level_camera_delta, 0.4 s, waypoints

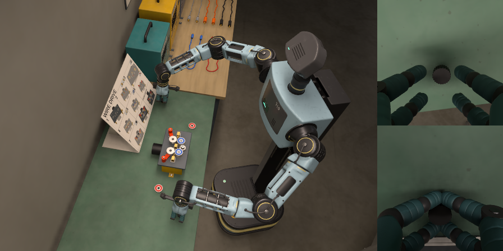R -66 1328 1111, 0 100 0, -16 -1 -99, 0, tips 19 -5 129, 19 8 129, -19 6 129, -19 -6 129. L 43 1293 454, 0 100 0, 33 0 94, 30, tips 19 23 131, 19 -23 131, -19 -23 131, -19 23 131. Base. Camera 1349, 5 82 58, 100 -6 0

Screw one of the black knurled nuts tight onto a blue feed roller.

R502492494500497500500t500504498i500493497m500493497r500507497 L500500500500500500501t500500500i500500500m500500500r500501500 B500500500
